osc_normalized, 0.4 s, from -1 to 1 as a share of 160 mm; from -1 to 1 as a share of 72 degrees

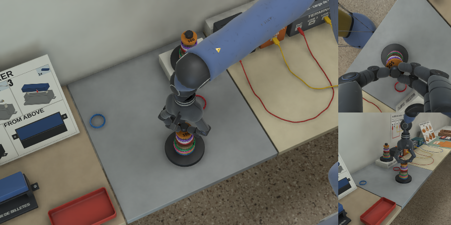R 632 43 145, 0 1 -100, 92 40 1, 16, tips 0 -22 159, 15 17 160, -15 17 160. Base. Camera 46 493 1584, 40 -27 -88, -61 -79 -3

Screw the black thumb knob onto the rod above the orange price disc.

[0.001, 0.003, 0.005, 0.000, 0.000, 0.049, 0.78, 0.000, -0.047, 0.018, 0.000, 0.043, 0.017, 0.000, 0.034, 0.010, 0.000, 0.000, 0.000]
